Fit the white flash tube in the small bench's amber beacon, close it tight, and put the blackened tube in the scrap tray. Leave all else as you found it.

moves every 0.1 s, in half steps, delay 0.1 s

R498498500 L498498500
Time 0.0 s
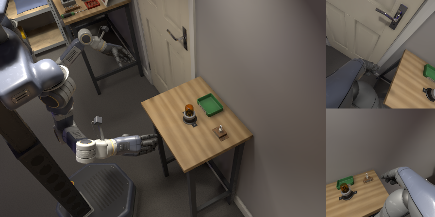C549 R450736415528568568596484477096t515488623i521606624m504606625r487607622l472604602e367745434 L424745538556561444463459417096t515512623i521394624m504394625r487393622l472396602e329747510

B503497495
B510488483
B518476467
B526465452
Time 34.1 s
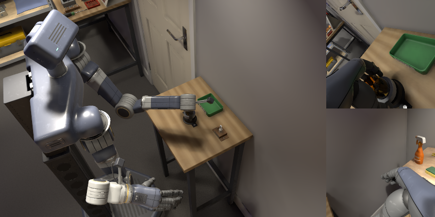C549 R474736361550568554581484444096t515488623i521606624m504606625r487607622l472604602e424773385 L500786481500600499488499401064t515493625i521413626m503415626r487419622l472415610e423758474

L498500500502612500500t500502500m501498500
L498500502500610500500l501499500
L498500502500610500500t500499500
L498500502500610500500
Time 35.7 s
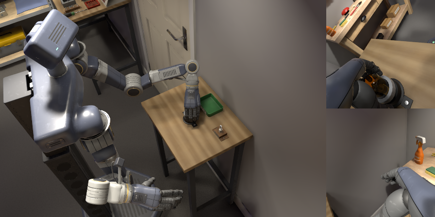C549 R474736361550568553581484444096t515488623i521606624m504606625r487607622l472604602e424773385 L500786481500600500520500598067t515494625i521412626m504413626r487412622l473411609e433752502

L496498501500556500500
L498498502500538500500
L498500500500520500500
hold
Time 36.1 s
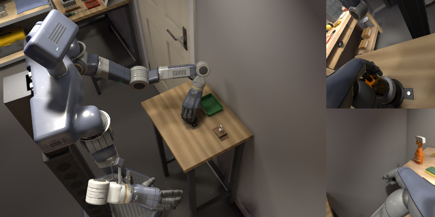C549 R474736361550568554581484444096t515488623i521606624m504606625r487607622l472604602e424773385 L500786481500600500556500583067t515494625i521412626m504413626r487412622l473411609e443740502

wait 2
Lt500493500i500507500m500508500r500508500l500506500
Lt500490500i500511500m500512500r500511500l500510500
Lt500490500i500511500m500511500r500511500l500510499
L498498502500492500500t500502500i500505500m500502500r500505500l500502499
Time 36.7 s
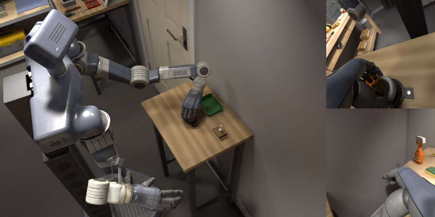C549 R474736361550568554581484444096t515488623i521606624m504606625r487607622l472604602e425773385 L500786481500600500556500583055t515489625i521418626m504420626r487419622l473418610e443739502

L498498502500454500500t501487498i500506499m500504498r500503500l500502500
L498500502500412498500t503469493i499514497m500508497
L498498502500394498500t504457487i499521495m500512496e423588488
L496498501500390500500t504459488m500512497
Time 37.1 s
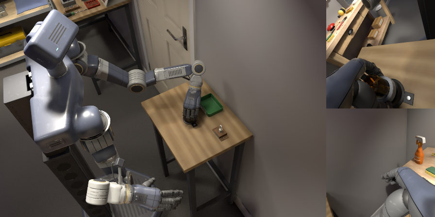C549 R474736361550568554581484444096t515488623i521606624m504606625r487607622l472604602e425773385 L500786481500600500526499597051t515487624i522421625m504421625r487425622l473422609e436748503

L496496499500390500500t504459487i499526494m501517496r500504500l500504500
L498496498500390500500
L498496498500390500500t505461488
L498496500500390498500t505464490i498523496m500515497
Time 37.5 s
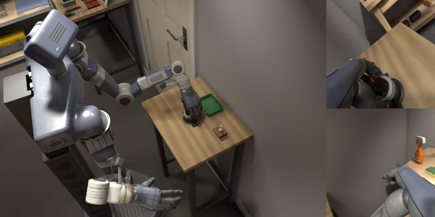C549 R474736361550568554581484444096t515488623i521606624m504606625r487607622l472604602e425773384 L500786481500600500437500578050t514485624i522420625m504420625r487428622l473426609e414766495

L498496500500390498500t504467491i498521496
L498496500500390500500t504471493i498519497m501514497
L498496500500390500500t502473494m501513497
L498496500500390500500t502475494i499518497m501512497
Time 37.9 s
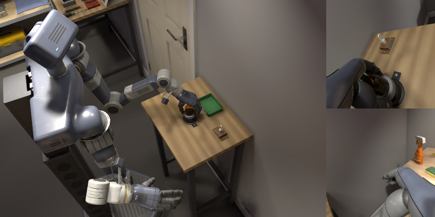C549 R474736361550568554581484444096t515488623i521606624m504606625r487607622l472604602e425773384 L500786481500600500400500506050t516485624i521420625m504420626r487429622l473427609e405770490

L498496500500390500500t501475495
L498496500500388500500
L498494502502388500500t501472494i499520497m501513498
L498494502502390500500t502470493m501513497
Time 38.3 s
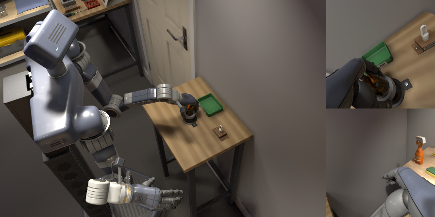C549 R474736361550568553581484444096t515488623i521606624m504606625r487607622l472604602e425773384 L500786481500600499421499438050t515485624i521420625m504421625r487429622l473427609e410768484

L498494502500390500500t502467492i499521496
L496496501500390500500t502467492i499520496
L498498502500390500500t502468492
L500498500500398498500e571418460
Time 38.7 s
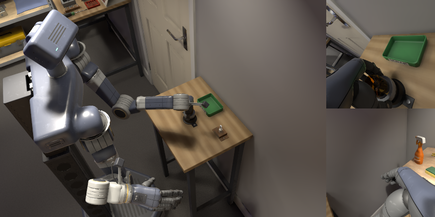C549 R474736361550568553581484444096t515488623i521606624m504606625r487607622l472604602e425773385 L499785481500600500493500400050t515486624i522421626m504421626r487429622l473427609e425757474

L498498502500436500500
L496500499500478500500
Lt502469493i498519497
hold
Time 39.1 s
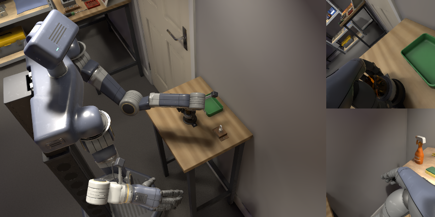C549 R474736361550568554581484444096t515488623i521606624m504606625r487607622l472604602e424773385 L500785481500600500542500409050t515486624i522421626m504421626r487429622l473427609e434745468

L498498502t501477496i499514498m501509498
Lt500492499i500505499m500503499
Lt500501500i501499500m500499500r500499500l500499500
Lt500502500i500498500m500498500r500497500l500497500
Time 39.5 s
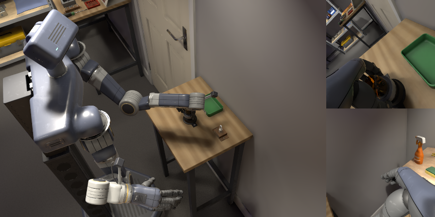C549 R474736361550568554581484444096t515488623i521606624m504606625r487607622l472604602e424773385 L500785481500600500541500409051t515487624i522420626m504421626r487429622l473427609e434745468

L498498502500506500500t500503500i500497500m500497500r500496500l500496500
L498498502500538500500t500503500i500496500m500496500r500495500l500495500
L498496502500574500500t500505500i500494500m500494500r500488500l500490500
L496496501500590500500t500503500i499498500m500497500
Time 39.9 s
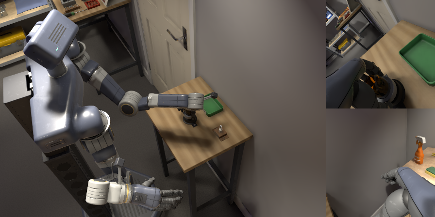C549 R474736361550568554581484444096t515488623i521606624m504606625r487607622l472604602e424773385 L500785481500600500530500405058t515490624i522417626m504417626r487425622l473423609e432748469

L496494501500592500500t500501500
L496494501500592500500l500497500
L498494500500592500500t500499500
L498496500500592500500
